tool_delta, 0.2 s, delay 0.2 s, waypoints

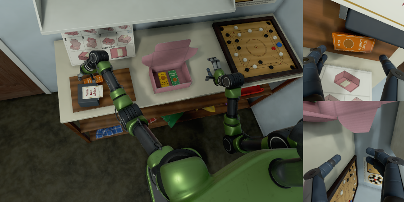R 433 964 624, -22 36 91, -8 -93 35, 57, tips 0 -38 145, 12 36 146, -12 36 146. L -269 1074 577, -7 98 18, -93 0 -37, 123, tips 0 70 145, 12 -70 146, -12 -70 147. Base. Camera 1900, 8 93 37, 100 -9 0

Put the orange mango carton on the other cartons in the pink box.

R500500500500500500501t500500500i500500500m500500500 L507499527500500500499t500500500i500500500m500500500 B500500500
